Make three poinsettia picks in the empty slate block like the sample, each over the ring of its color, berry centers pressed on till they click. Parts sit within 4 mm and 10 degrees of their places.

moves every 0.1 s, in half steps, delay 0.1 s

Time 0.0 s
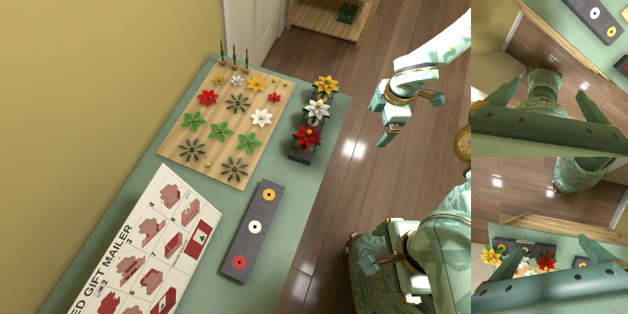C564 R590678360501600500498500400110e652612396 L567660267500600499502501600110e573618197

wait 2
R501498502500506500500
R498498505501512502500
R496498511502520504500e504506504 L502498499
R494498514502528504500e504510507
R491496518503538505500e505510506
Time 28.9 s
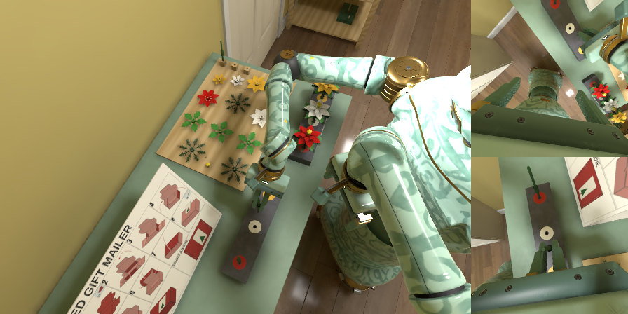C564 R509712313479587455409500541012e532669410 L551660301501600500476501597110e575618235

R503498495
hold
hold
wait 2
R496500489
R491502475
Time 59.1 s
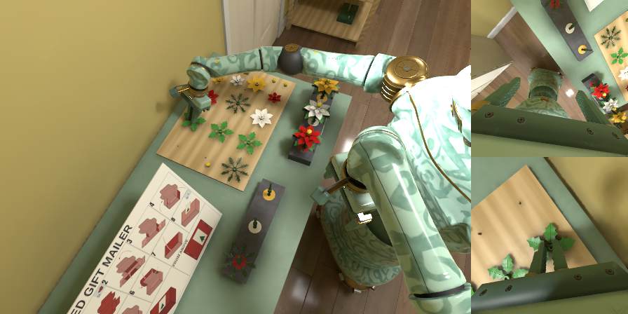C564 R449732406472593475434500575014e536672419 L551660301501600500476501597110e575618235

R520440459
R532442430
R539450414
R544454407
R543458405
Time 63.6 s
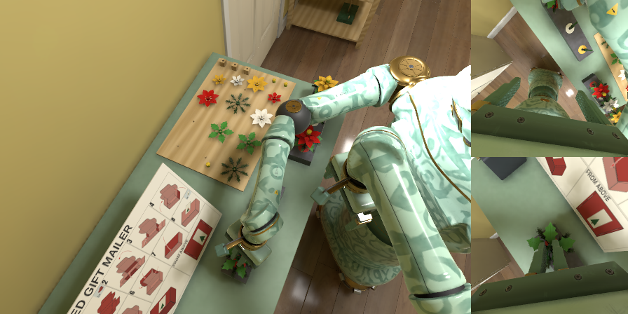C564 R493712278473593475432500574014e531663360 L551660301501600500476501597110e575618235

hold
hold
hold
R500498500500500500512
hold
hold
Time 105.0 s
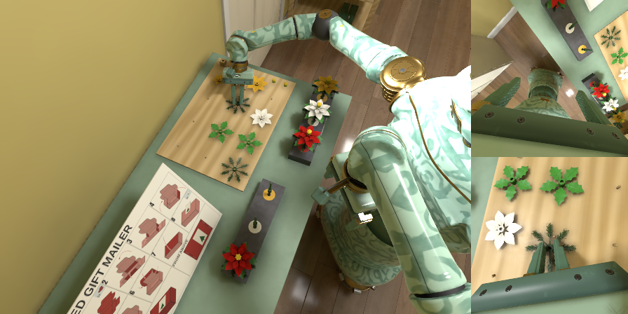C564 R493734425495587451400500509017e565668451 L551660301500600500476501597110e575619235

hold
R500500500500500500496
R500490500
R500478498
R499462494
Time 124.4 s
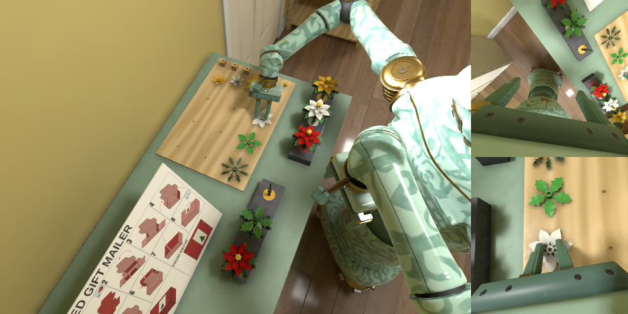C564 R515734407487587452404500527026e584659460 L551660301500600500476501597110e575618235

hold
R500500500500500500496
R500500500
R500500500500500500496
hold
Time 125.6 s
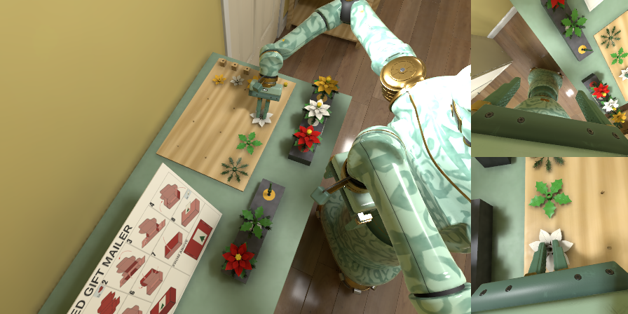C564 R515732407487587452404500527014e585659460 L551660301501600500476501597110e575618235

R489438459
R482436432
R476440415
R477444409
R478450406
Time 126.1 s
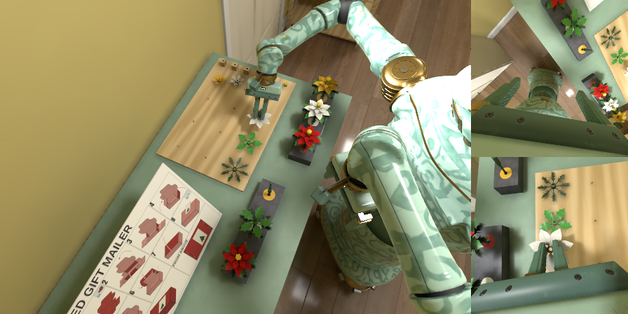C564 R512716394487587452404500527014e579660458 L551660301500600500476501597110e575618235

R480452404e430506468
R483456401
R487460399500498500500
R491466398
R493468397
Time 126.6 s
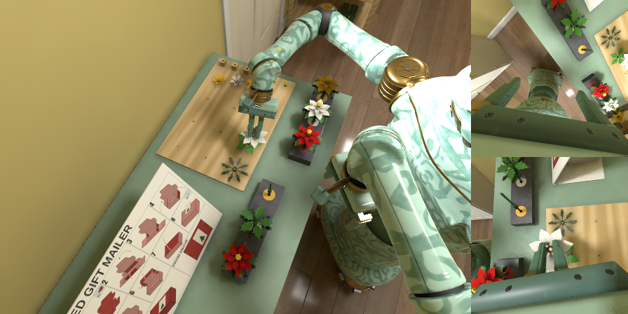C564 R507704367488587453403500526014e560662448 L551660301500600499476501597110e575618235

R498476394
R502480391
R506488392e440494429
R508494394
R511498399498498502500
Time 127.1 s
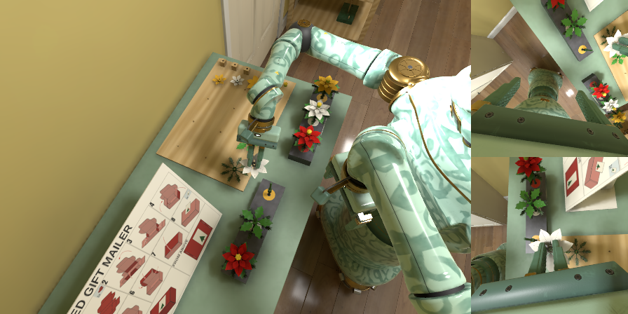C564 R506698339488587453403501526014e541661430 L551660301500600499476501597110e575618235

R514502411
R511502436
R508500461
R505500483
hold
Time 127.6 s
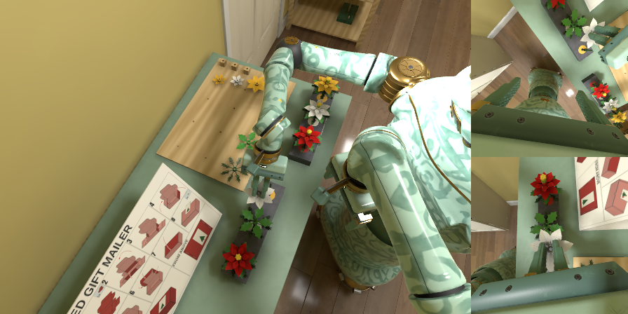C564 R509699318488587452403500525014e533662414 L551660301500600500476501597110e575618235

hold
hold
hold
R499498488
R496500472
R490502453
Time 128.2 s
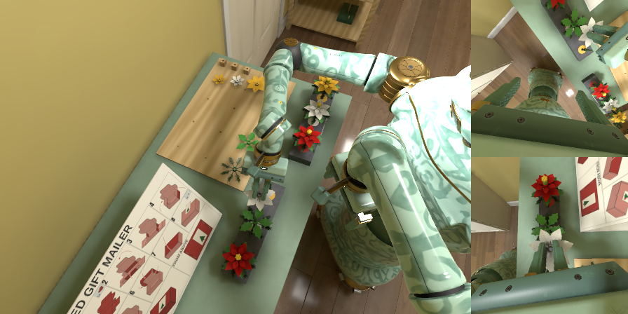C564 R509699317488587452403500525014e532662412 L551660301500600500476501597110e575618235

R488502441
R491502447
R494504462
R496510480
R498514492
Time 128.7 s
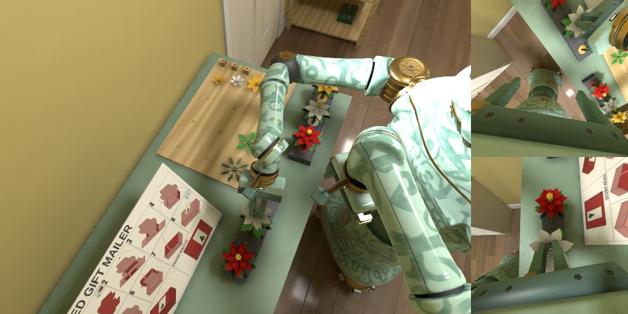C564 R506700304488587452403500525014e528662400 L551660301500600500476501597110e575618235

R502516498
R502518500
R500524502
R500532502
R500528502
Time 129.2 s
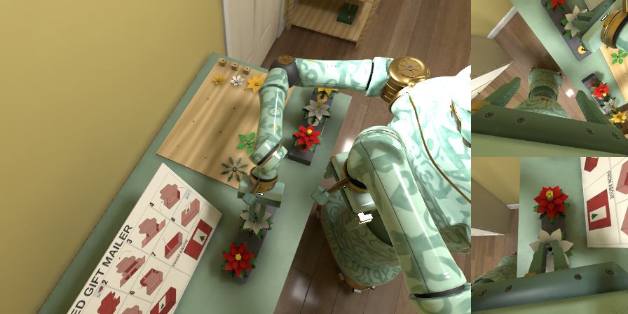C564 R506705303488587452403500525014e528665399 L551660301500600500476501597110e575618235

R502518502
R502508500
hold
hold
hold
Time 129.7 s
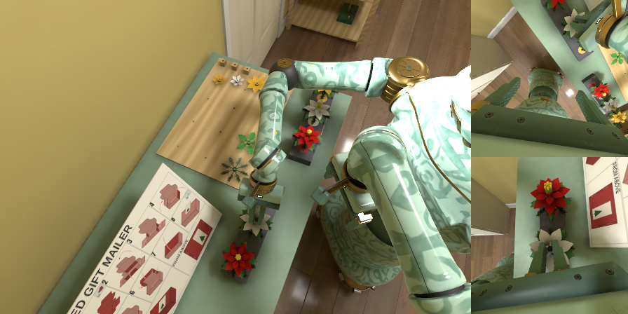C564 R506710303488587452403500525014e529667400 L551660301500600500476501597110e575618235

R500498500500500500511
hold
hold
hold
R503492504
R504482509
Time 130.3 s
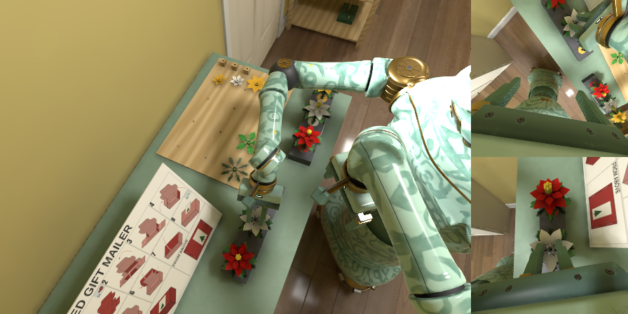C564 R506710303488587452403500525025e529667399 L551660301500600500476501597110e575618235

R507462521
R510438537
R504436556500500500497
R492450579
R479472596500502498497
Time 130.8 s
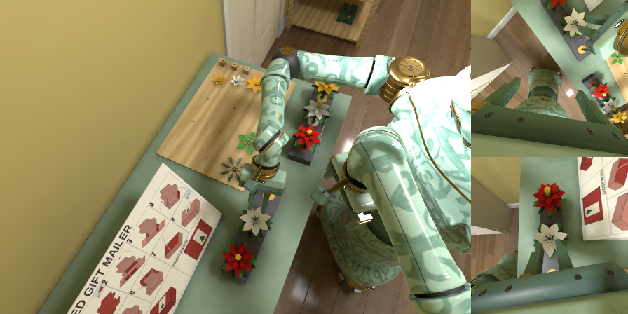C564 R507698311487587452403500525022e530661407 L551660301500600500476500597110e575618235

R471490602
R467500603500502500500
R467506605502502500500
R471508606502504500500
R473508606
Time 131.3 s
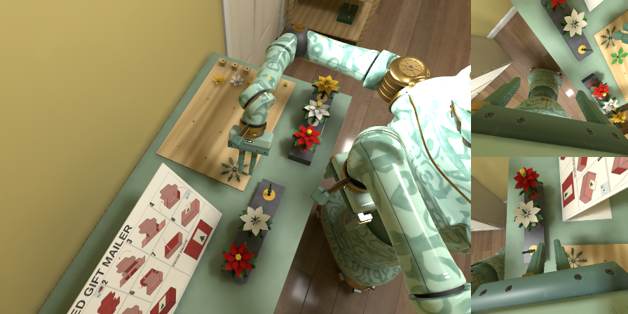C564 R499695338487587452404500527019e539661427 L551660301500600500476500597110e575618235

R477510605500502500503
R479512605500502500500
R482514606500504500500
R483514606502504500497
R486516607
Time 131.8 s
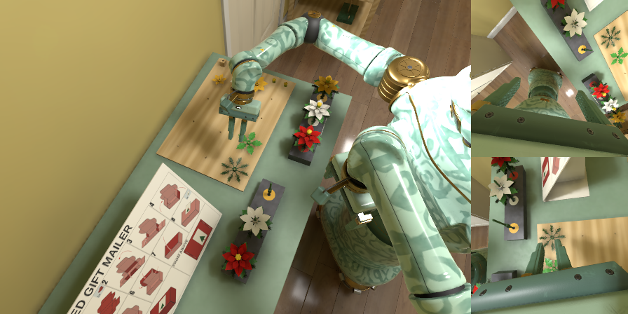C564 R492699367485586452404500529022e552661442 L551660301500600500476500597110e575618235

R490518606500502500500
R492520606
R496522605500504500500
R498522605
R500524606
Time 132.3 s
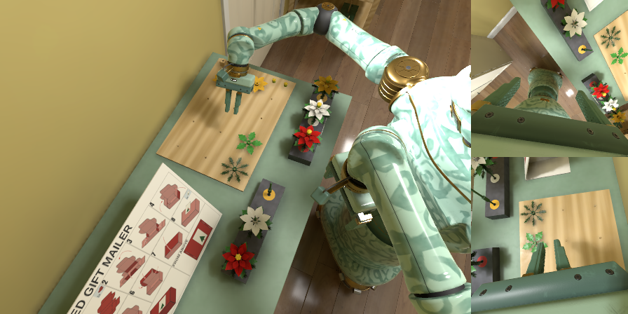C564 R489704396484586452405500532019e564662450 L551660301500600500476500597110e575618235

R502526606502502500503
R504528605502504500500
R507528603
R512532604500504500497
R513532601
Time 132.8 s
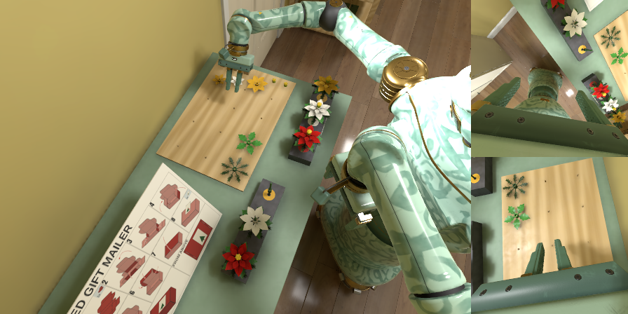C564 R489711425483587453406500534022e570662454 L551660301500600500476500597110e575618235

R515532601
R516534597502502500500
R517532588502504500500
R515526572
R510516549500502500503
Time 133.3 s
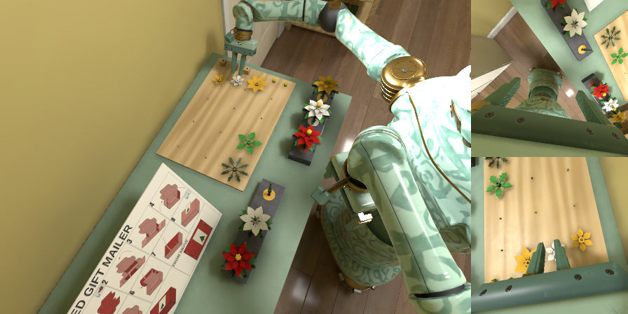C564 R493720451482587453407501536019e570664454 L551660301500600500476500597110e575618235

R505508525
R502504510
R500500502502500500497
hold
hold
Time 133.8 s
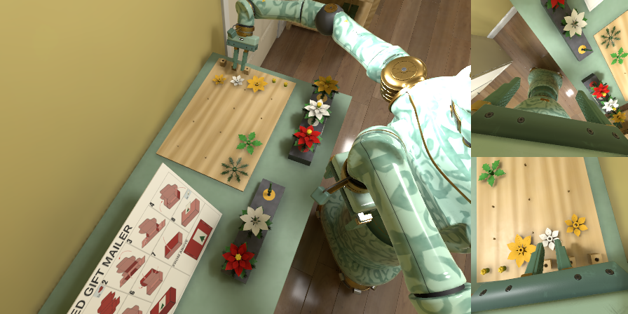C564 R494723459482587453407501537022e568665453 L551660301500600500476501597110e575618235

hold
hold
R498508492e502494500
R497518484
R493528477500500500503
R492534473
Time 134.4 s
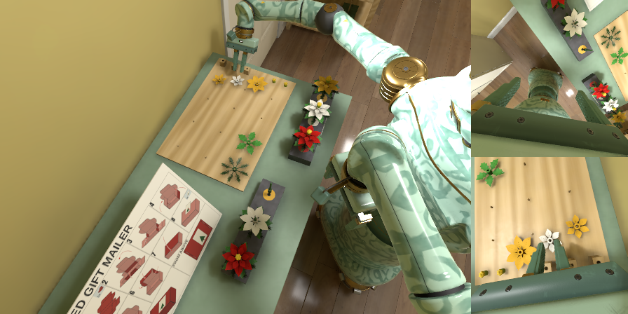C564 R493725457482587454407501537019e568664453 L551660301500600500476501597110e575619235

R493530479
R496522489
R499518496
R500516500
hold
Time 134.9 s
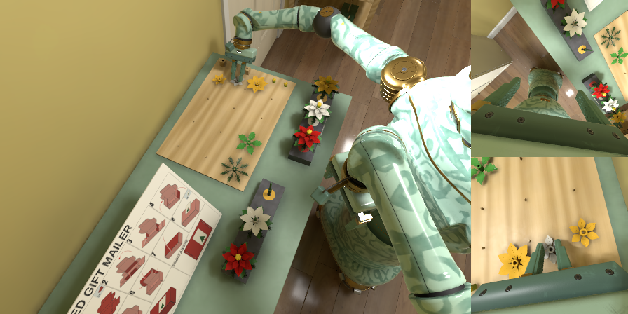C564 R492733453482587454407501537022e567667452 L551660301500600500476501597110e575619235

R502502500
R502500500500500500496
hold
R500500500500500500496
hold
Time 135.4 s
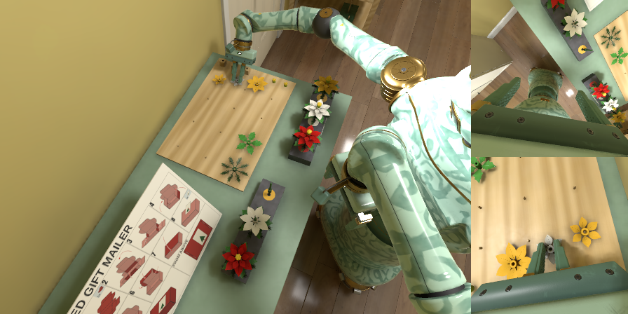C564 R492734452482587453407501537018e566667452 L551660301500600500476501597110e575619235

R500500500500500502496
hold
R502498502500500500496
R502488500
R500476498
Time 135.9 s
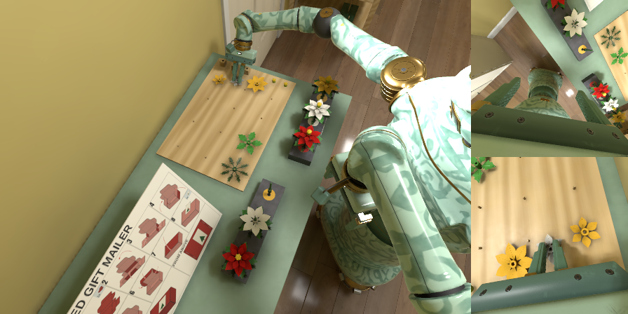C564 R492734453482587454407500537014e567667452 L551660301500600500476501597110e575619235

R498458492
R498446480
R492446451
R487452419500502500500
R486458403
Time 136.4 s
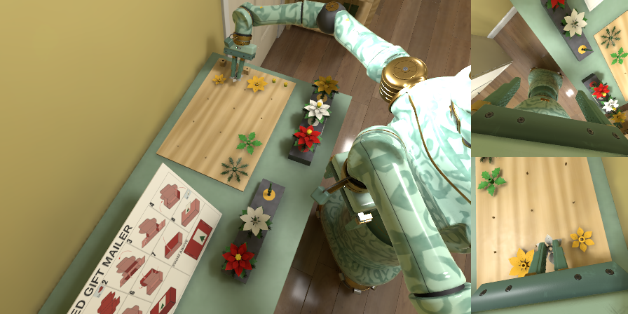C564 R491723447482587454407500537014e570664454 L551660301500600500476501597110e575619235

R486464397
R488466396498502500500
R490468394
R494470395
R498472394500502500500
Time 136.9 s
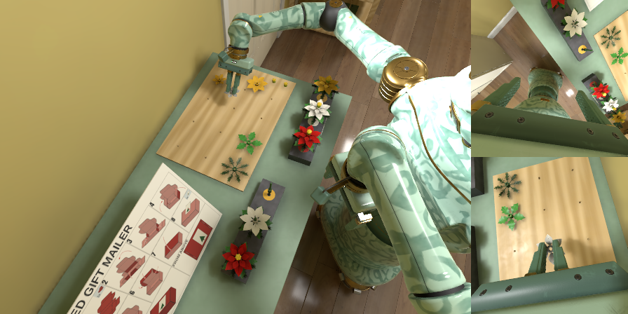C564 R488714420481587454408500539014e570662454 L551660301501600499476501597110e575619235

R500472394
R504474393
R508476394498502500500e467494480
R510478394
R514478393
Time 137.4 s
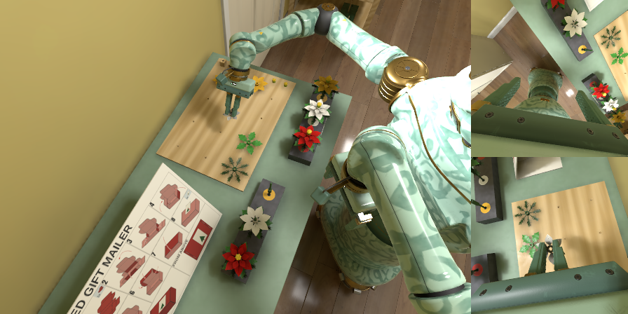C564 R488707390480587455409500541014e562662450 L551660301501600500476501597110e575618235

R516482394500502500500
R521482395
R524482393500502500500
R527486394
R529488394498502500500
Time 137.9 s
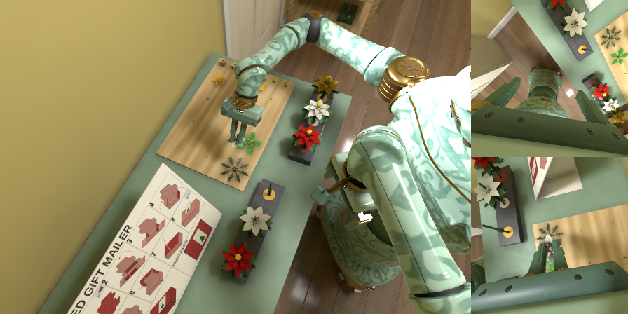C564 R493702362479587455409500542014e551662441 L551660301501600499476501597110e575618235

R531490397
R535490396500502502500
R540492398e456490436
R542494399500502500500
R539494406
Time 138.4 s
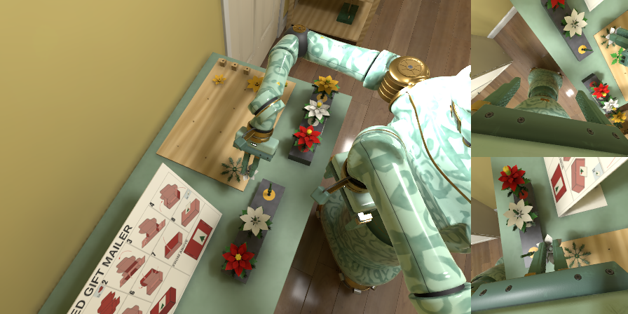C564 R502700333478587456410499543014e538661425 L551660301501600499476501597110e575618235

R536496417
R526496439498500500500
R518498461
R511498483
hold
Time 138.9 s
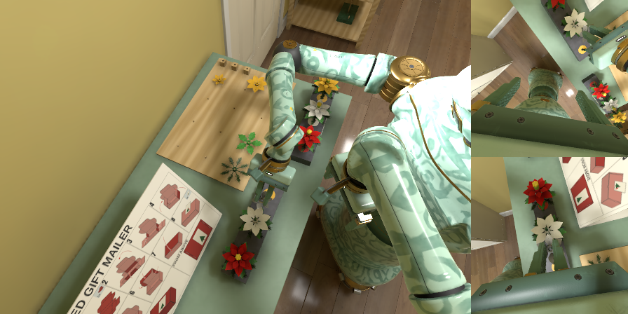C564 R511699314478587455410500544014e531661409 L551660301501600500476501597110e575618235

hold
hold
R494500489
R487500476500498500500
R480502461500496500500
R476502456500496502500
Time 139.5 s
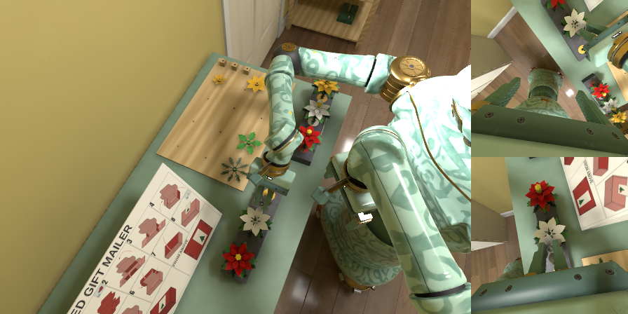C564 R509699311478587455410500544014e530661406 L551660301500600500476501597110e575618235

R482506465
R492510481500498500500
R498514492
R500516498
R500518500
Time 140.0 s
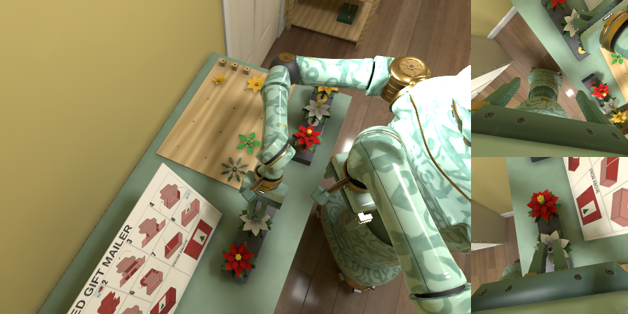C564 R505702303480587455409500541014e528662399 L551660301500600500476501597110e575618235

R500520502
R502518502
R502516502
hold
hold
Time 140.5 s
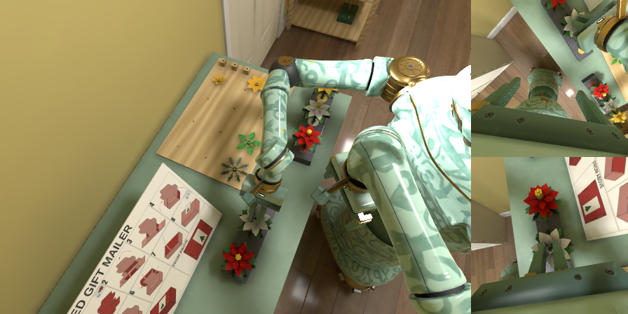C564 R505707303480587455409500541014e528665399 L551660301500600500476501597110e575618235

R502498500
hold
R502500500500500500510
hold
hold
R500498500
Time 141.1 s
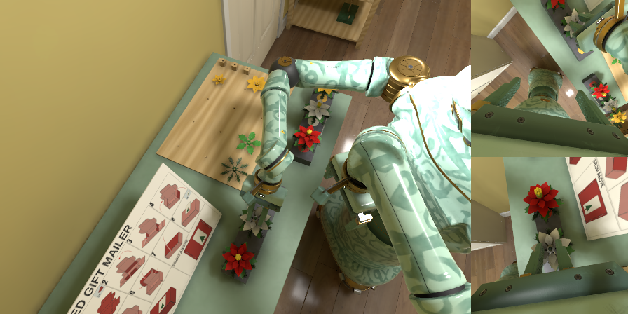C564 R506707303480587455409500542024e528665399 L551660301500600500476501597110e575618235

R500496502
R503486505
R507474513
R514452526
R515436540
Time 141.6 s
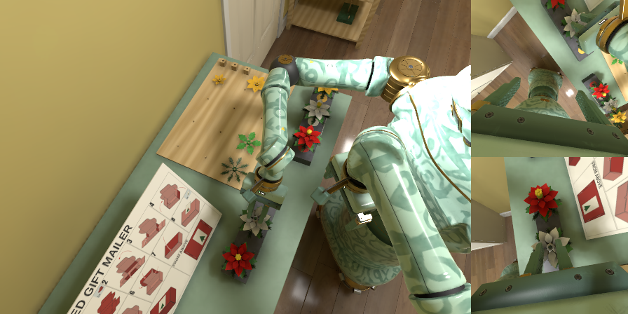C564 R506704305479587455409500542024e529664400 L551660301501600500476501597110e575618235

R505442560
R493458581500498500500
R479480596500496500500
R472496602500496500500
R474504601500496500500
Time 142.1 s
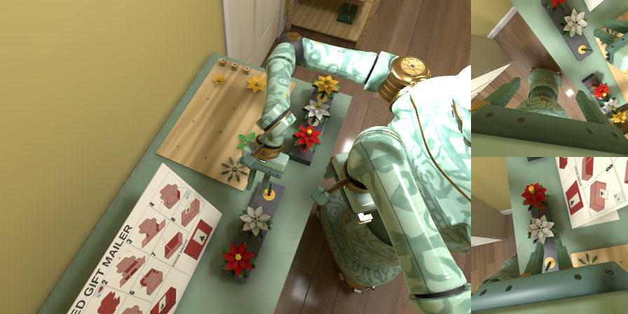C564 R505692323480587454409500540024e534658416 L551660301500600500476500597110e575618235

R479506603
R483508604500496498500
R489510604
R495512603502496500500
R500514604
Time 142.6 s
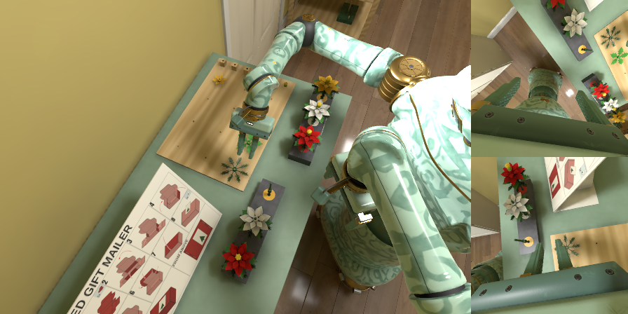C564 R499694351482586453407500537024e547660437 L551660301500600500476500597110e575618235

R505516603500498500500
R512518604500496500500
R518520603
R523522601502496500500
R529522598
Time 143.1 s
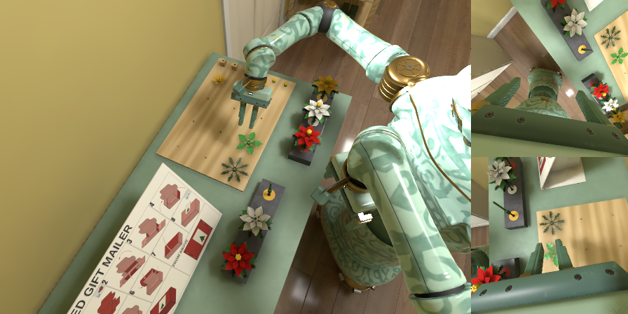C564 R501699379483586453406500534024e565660451 L551660301501600500476500597110e575618235

R533522597500496500500
R537526596
R540526594
R546526592502496498500e567492518
R550528592e566492513
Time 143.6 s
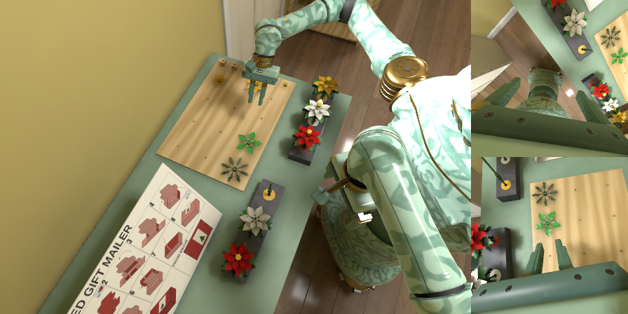C564 R510706405484586452405500532024e585657460 L551660301501600500476500597110e575618235

R551530587500496500500e563492509
R555530585e560488506
R557528584500498500500e560492504
R560530581502496500500
R562532579
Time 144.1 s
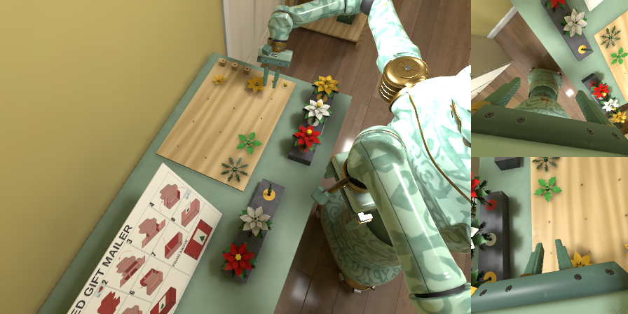C564 R524714429485586452404500529024e603655462 L551660301500600500476500597110e575618235

R563532577
R560528571500498498500
R556526564500496500500
R541520547
R524512528
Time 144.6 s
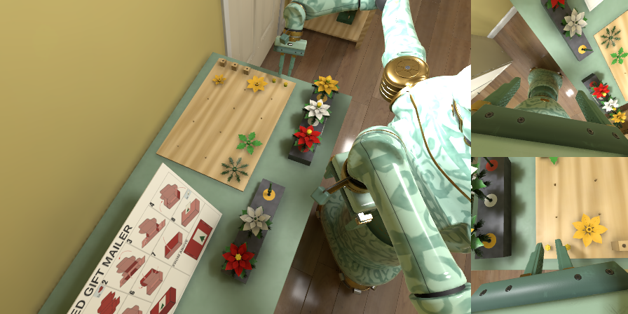C564 R540722449486586451404500527024e614652462 L551660301501600500476500597110e575618235

R511504512
hold
hold
hold
hold
R498508490e498510500
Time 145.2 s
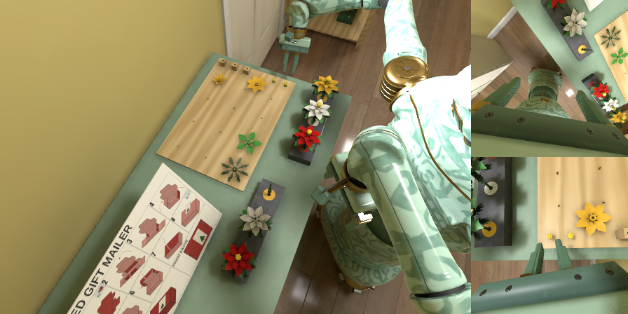C564 R543724453487587452403500526024e615652461 L551660301500600500476501597110e575618235

R496520482
R492530473
R491534469
R493530477
R498524488
